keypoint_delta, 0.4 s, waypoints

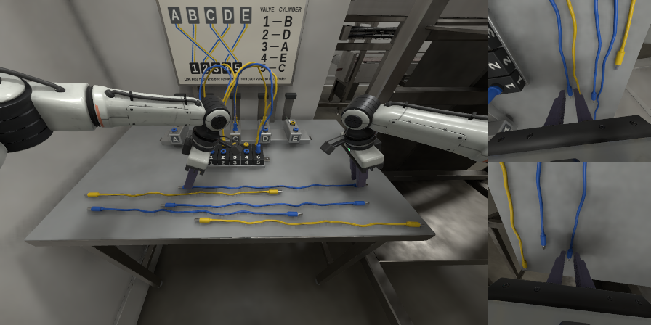R 374 404 351, 42 91 0, -1 0 100, 21. L -176 403 344, -42 91 0, 1 0 -100, 21. Base. Head 0 43. Camera 440, 0 68 73, 100 0 0

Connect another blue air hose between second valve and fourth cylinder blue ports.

R508518500501500500501500500 L493519500498499500498499500 B499500500 E498500
